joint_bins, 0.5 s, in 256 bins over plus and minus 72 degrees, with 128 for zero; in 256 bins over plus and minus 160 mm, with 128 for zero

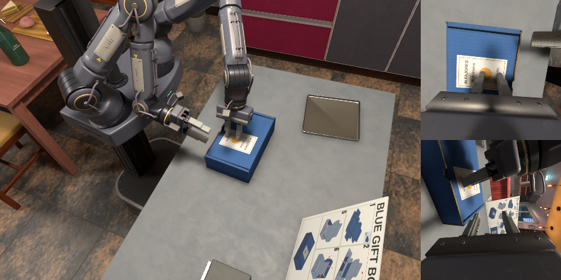R joints -56 65 -39 143 22 -76 -69, 455 -104 1004, 96 6 -26, 26 1 97, 50. L joints 0 59 33 86 -46 50 -35, 509 -24 938, 2 -25 -97, -100 -6 -1, 28. Torso joints 584. Base. Camera 830 -576 1759, -37 48 -79, 86 50 -10

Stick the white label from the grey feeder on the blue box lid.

130 121 121 127 118 132 127 116 130 119 132 130 133 136 125 132 128 128 128 128
